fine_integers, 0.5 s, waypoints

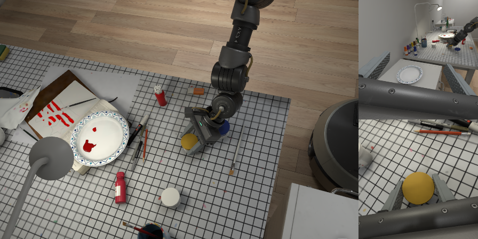R 458 -736 36, 43 -53 -73, -78 -63 0, 56. L 472 41 328, 41 -90 -10, -87 -36 -33, 110. Camera 798 -505 919, -41 -28 -87, -32 93 -15
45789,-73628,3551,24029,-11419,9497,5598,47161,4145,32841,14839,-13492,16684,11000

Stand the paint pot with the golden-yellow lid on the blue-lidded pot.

44897,-72762,7752,23983,-11421,9613,4884,47136,4172,32854,14836,-13489,16686,11000
